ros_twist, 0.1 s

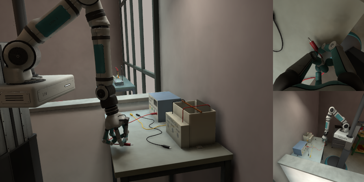R 417 104 31, 26 -6 -96, -96 9 -27, 39, tips 0 28 100, 9 -1 136, 16 22 108, -16 22 108, -9 -2 136. Base. Camera 649 -776 464, -17 96 -20, 99 16 -5

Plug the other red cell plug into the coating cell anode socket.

twist: {linear: {x: 0.134, y: 0.031, z: 0.003}, angular: {x: 0.12, y: 0.18, z: 0.31}}
gripper: {position: 0.039}
thumb: {thumb_x: 0.000, thumb_y: 0.000, thumb_z: 0.000}
index: {index_x: 0.000, index_y: 0.000, index_z: 0.000}
middle: {middle_x: 0.000, middle_y: 0.000, middle_z: 0.000}
ring: {ring_x: 0.000, ring_y: 0.000, ring_z: 0.000}
little: {little_x: 0.000, little_y: 0.000, little_z: 0.000}
cmd_vel: {linear: {x: 0.000, y: 0.000}, angular: {z: 0.00}}
